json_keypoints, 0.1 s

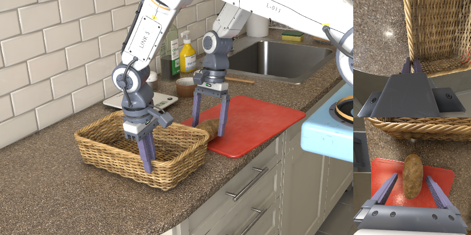R 796 -145 45, 2 20 -98, 100 -7 1, 80. L 772 149 72, 0 -16 -99, 0 -99 16, 8. Camera 114 923 641, 54 -73 -40, -81 -58 -4
{"right": {"points": [793.7, -169.5, 162.1, 746.2, -142.0, 44.2, 846.0, -148.8, 44.8]}, "left": {"points": [771.8, 168.3, 190.9, 771.7, 134.9, 74.8, 771.6, 162.2, 70.2]}}

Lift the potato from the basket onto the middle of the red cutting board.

{"right": {"points": [794.0, -166.8, 144.0, 746.4, -139.3, 26.2, 846.2, -146.2, 26.8]}, "left": {"points": [772.0, 168.1, 191.1, 771.8, 135.7, 74.8, 771.7, 161.2, 70.6]}}
